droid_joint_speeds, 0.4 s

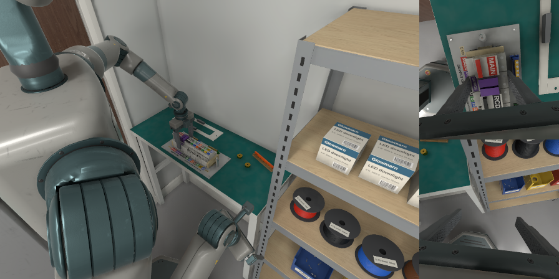R joints -18 9 -17 143 1 -95 20, 373 -161 133, 46 12 -88, 3 -99 -12, 128. L joints 67 68 -113 102 -113 50 -26, 439 476 41, 0 0 -100, 94 33 0, 79. Torso joints 901. Base. Camera 122 -442 883, 34 67 -66, 87 -49 -5

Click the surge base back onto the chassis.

[0.00, 0.00, 0.00, 0.00, 0.00, 0.00, 0.00, 0.00, -0.01, 0.01, 0.00, 0.00, -0.01, -0.02, 0.00, 0.26, 0.000, 0.000, 0.000, 0.000]
